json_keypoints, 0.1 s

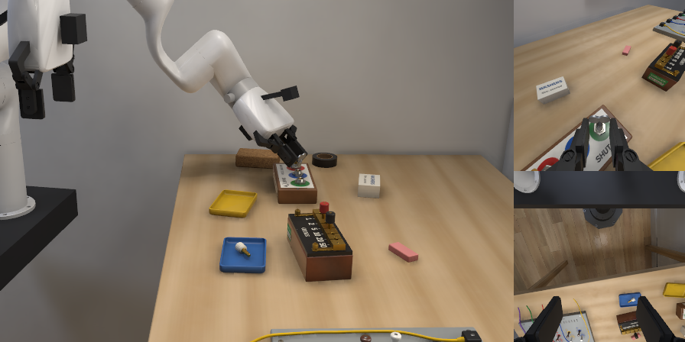R 362 -37 298, 0 0 -100, 0 100 0, 89. L 656 427 95, 69 -37 -63, -48 -88 -1, 27. Camera 777 -885 520, -14 93 -34, 99 15 2
{"right": {"points": [361.7, -37.2, 418.0, 361.7, -91.6, 298.0, 361.7, 17.4, 298.0]}, "left": {"points": [573.1, 470.9, 170.2, 644.5, 406.4, 94.8, 666.8, 447.3, 95.4]}}

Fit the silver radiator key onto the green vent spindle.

{"right": {"points": [361.7, -37.3, 418.2, 361.7, -91.7, 298.2, 361.8, 17.3, 298.3]}, "left": {"points": [552.2, 459.0, 134.2, 646.4, 404.5, 79.7, 660.0, 442.2, 80.4]}}
